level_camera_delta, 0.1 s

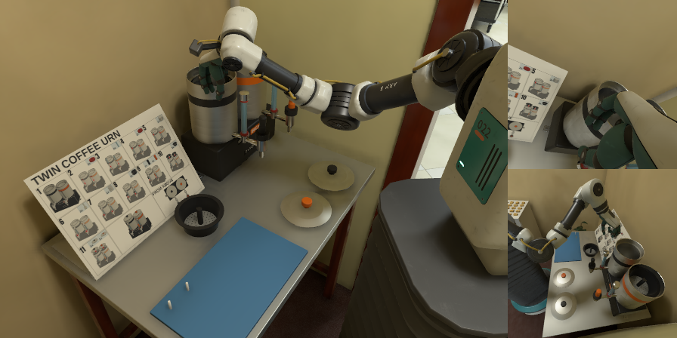R -104 488 909, 0 100 0, -59 0 81, 32, tips 15 23 124, 24 70 125, 6 70 125, -10 40 66, -21 39 59. Base. Camera 833, 0 64 77, 100 -1 0

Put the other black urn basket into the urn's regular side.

R485545448500488500501t500500500i500501500m500501500r500500500l500500500 B500500500
